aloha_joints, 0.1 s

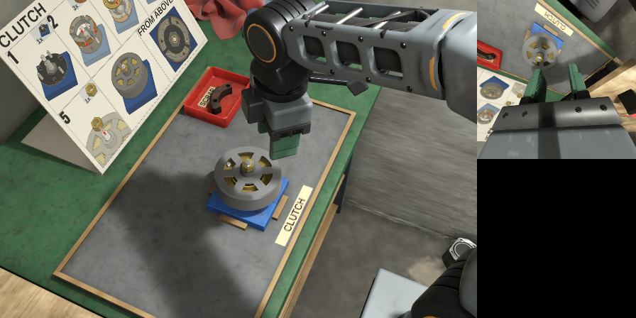R joints 22 -5 119 0 66 114, 369 -128 229, 1 -1 -100, -69 73 -1, 40. Torso joints 470. Base. Camera 180 355 822, 29 -56 -78, -90 -44 -2
[0.391, -0.082, 2.069, -0.004, 1.144, 1.996, 0.43, 0.470, 0.000, 0.000, 0.000]

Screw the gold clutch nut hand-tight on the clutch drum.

[0.390, -0.109, 2.086, -0.004, 1.159, 1.997, 0.43, 0.470, 0.000, 0.000, 0.000]
